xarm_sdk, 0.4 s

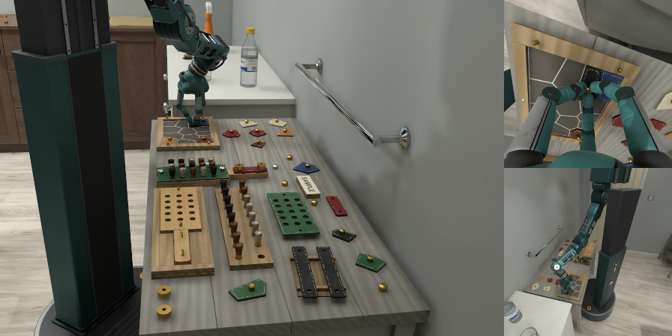R -22 398 30, 0 0 -100, 91 42 0, 7, tips 0 -11 152, 11 6 152, -11 6 152. Base. Camera 821 -853 576, -40 81 -43, 89 46 5
arm.set_servo_cartesian([-21.5, 398.2, 30.2, -179.9, 0.0, 115.0])
arm.set_gripper_position(42)
arm.move_thumb(0.0, -10.6, 152.3)
arm.move_index(11.2, 6.5, 152.3)
arm.move_middle(-10.7, 6.2, 152.2)
base.move(0.0, 0.0, 0.0)

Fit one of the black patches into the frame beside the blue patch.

arm.set_servo_cartesian([-21.4, 400.3, 29.1, -179.9, 0.0, 114.9])
arm.set_gripper_position(37)
arm.move_thumb(0.0, -11.6, 152.3)
arm.move_index(12.2, 6.5, 152.3)
arm.move_middle(-11.8, 6.2, 152.2)
